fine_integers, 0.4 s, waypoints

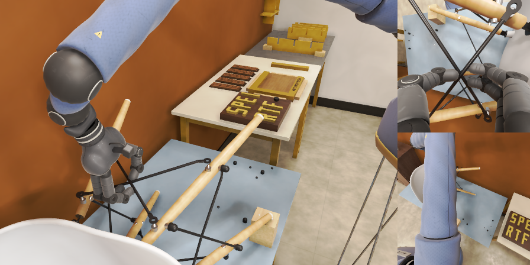R 818 -69 383, -31 -19 -93, 46 83 -32, 16, tips 0 -21 158, 15 17 160, -15 18 160. Base. Camera 686 528 889, -5 -86 -51, -100 6 0
81773,-6939,38310,-7634,-27584,3962,1563,0,-2060,15754,1517,1727,15999,-1517,1778,16021,0,0,0

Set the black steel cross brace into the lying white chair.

81693,-6874,38020,-7760,-27617,3799,67,0,-1004,15119,1517,973,15623,-1517,936,15672,1,0,-2
